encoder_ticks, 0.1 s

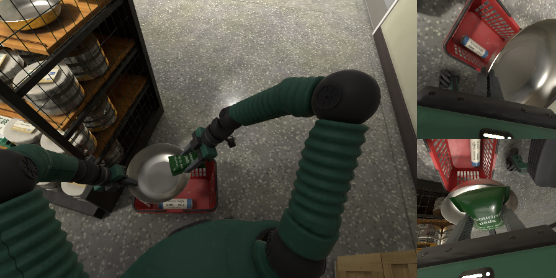R joints 39 38 43 121 25 31 -111, 441 -61 578, 5 60 -80, -100 7 -1, 57. L joints 8 46 -3 110 47 36 -47, 473 162 474, 3 -40 -91, 6 -91 40, 3. Torso joints 289. Base. Head -20 57. Camera 99 -24 1262, 50 -19 -84, -34 -94 0
2494,2478,2533,3424,2331,2399,783,57,2136,2567,2019,3296,2579,2463,1517,3,289,0,0,2048,1820,2701

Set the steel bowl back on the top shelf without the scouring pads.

2623,2450,2555,3495,2345,2396,721,56,2147,2553,2023,3309,2584,2466,1510,0,289,0,0,2048,1820,2700
